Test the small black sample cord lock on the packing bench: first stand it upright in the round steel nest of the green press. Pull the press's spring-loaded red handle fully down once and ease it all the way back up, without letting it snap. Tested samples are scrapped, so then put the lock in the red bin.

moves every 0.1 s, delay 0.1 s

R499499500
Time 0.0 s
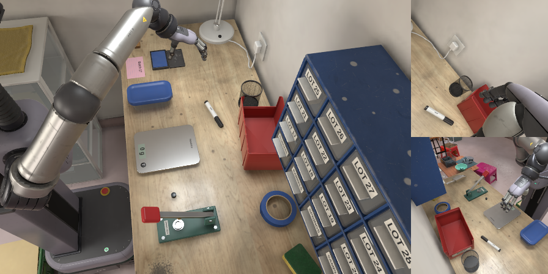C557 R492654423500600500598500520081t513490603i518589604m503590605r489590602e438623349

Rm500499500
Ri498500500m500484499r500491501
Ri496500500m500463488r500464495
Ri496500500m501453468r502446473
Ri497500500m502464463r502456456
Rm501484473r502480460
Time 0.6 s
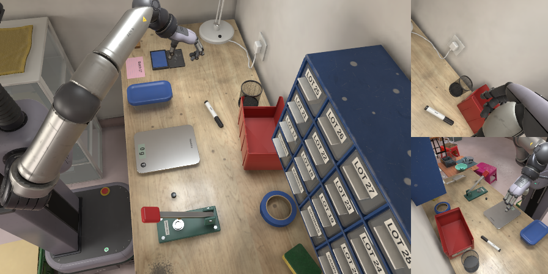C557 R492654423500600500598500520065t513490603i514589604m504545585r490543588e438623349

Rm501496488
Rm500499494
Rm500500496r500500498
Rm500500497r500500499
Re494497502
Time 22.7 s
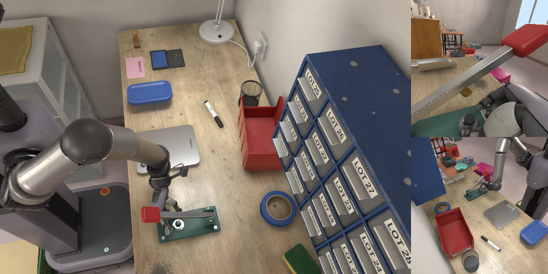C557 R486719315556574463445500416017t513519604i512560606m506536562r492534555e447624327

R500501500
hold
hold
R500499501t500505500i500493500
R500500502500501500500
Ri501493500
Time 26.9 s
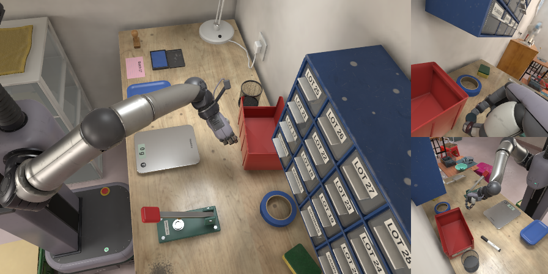C557 R530692373545588512533495406006t513525605i513550606m506537556r492535550e451632339

R518498505496483505500
R521498505495480506500
R522498506494478506500
R521499506493477506500
R520499506492477506500
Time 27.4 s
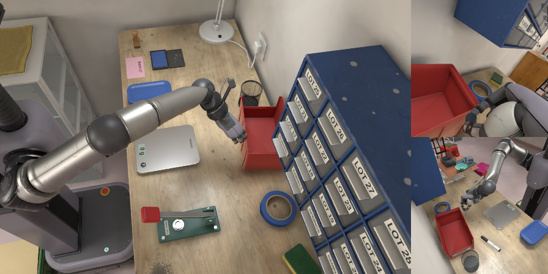C557 R536692374535592516554494416006t513525605i513550606m506537556r492535551e454635337

R519500506492478505500
R518500506492478505500
R517501507492477504500
R516502506491477504500
R516503507491477503500
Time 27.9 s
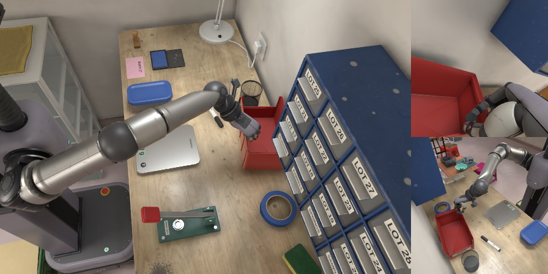C557 R544692377522597514579491439006t513525605i513550606m506537556r492535551e458641337

R515503507491478502500
R514505507491478501500
R513507506491477500500
R512510506491477500500
R512516506491478500500
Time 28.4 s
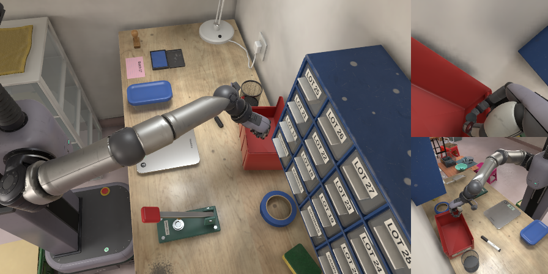C557 R551695379515599507595488470006t513525605i513550606m506537556r492535551e461649338

R512524506491479499500
R509535505493484499500
R506542503495489499500
R502541502
R500533501
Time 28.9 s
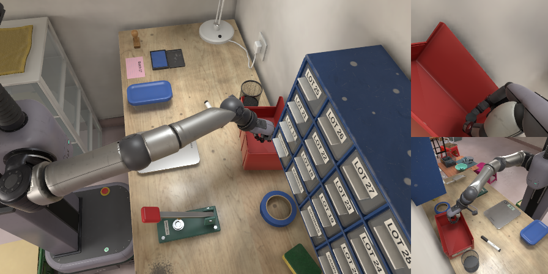C557 R556706381514599499599486498006t513525605i513550606m506537556r492535551e463659340

R499520501
hold
hold
Rt500506498m500500501
hold
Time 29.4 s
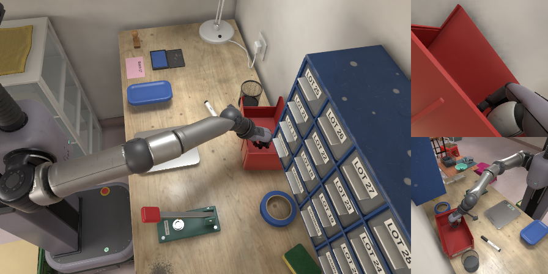C557 R556715381514599499599486500006t513525605i513550606m506537556r492535551e464664340

hold
hold
hold
Rt500503499i500497499
Rt500500501i500499500
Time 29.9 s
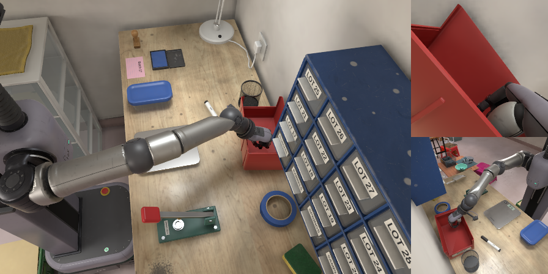C557 R556715381514599499599486500006t513525604i513550606m506537557r492535551e464664341

Rt500498500i500501500
Rt500497500i500503500
Rt500496499i500504499
Rt500493500i499511499m500500501r500500501
Rm500499503r500499503
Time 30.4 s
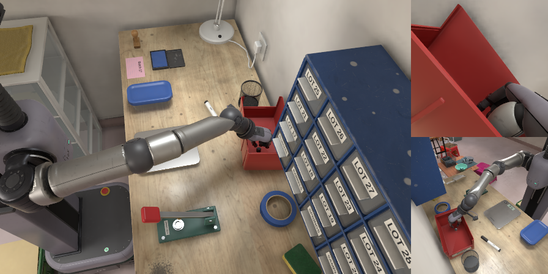C557 R556715381514599499599486500011t512521604i513553606m506537557r492535551e464664341

Rt500498500i499506499r500499504
R499499500i500502500m500499503
Rm499501502r500500502
R499495500i501500500
R499488500i500499500m500501501
R499478500m500500501
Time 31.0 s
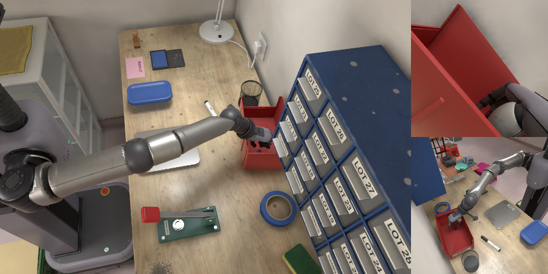C557 R556715381514599499599486500019t513518604i513562606m505536561r492534555e464664340

R499467500
R499457500
R499448500
R499445501
R499448501
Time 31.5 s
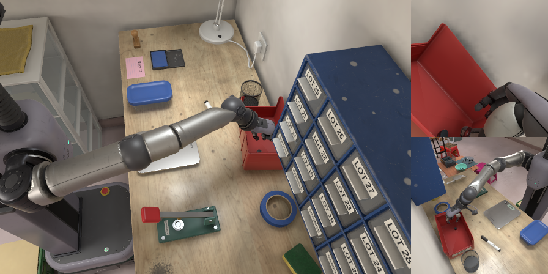C557 R556701381514599499599486500018t513518604i513561606m505536562r492534555e463658340

R499456501
R498466500
R497477500
Re497496501
hold
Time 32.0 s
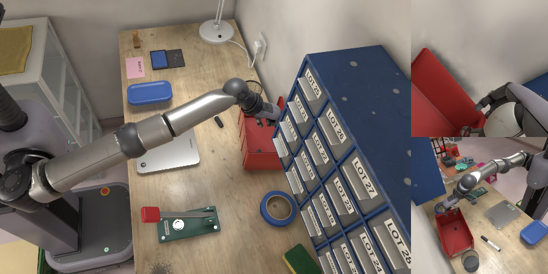C557 R556684381514599499599486500018t513518604i513561606m505536562r492534555e460658348

hold
hold
hold
hold
hold
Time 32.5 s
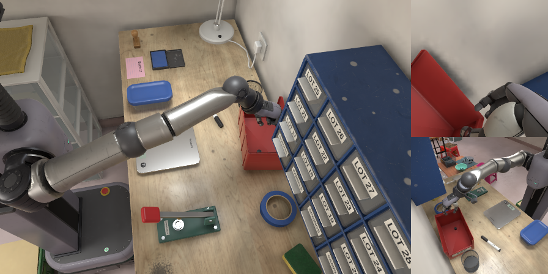C557 R556683381514599499599486500018t513518604i513561606m505536562r492534555e460657348

hold
hold
hold
hold
hold
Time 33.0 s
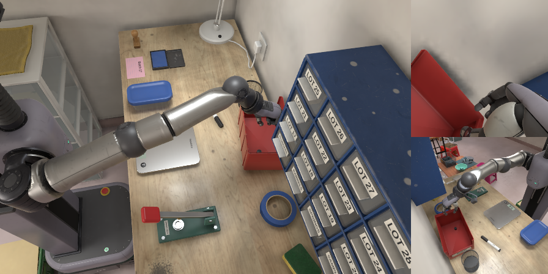C557 R556683381514599499599486500018t513518604i513561606m505536562r492534555e460657348

done
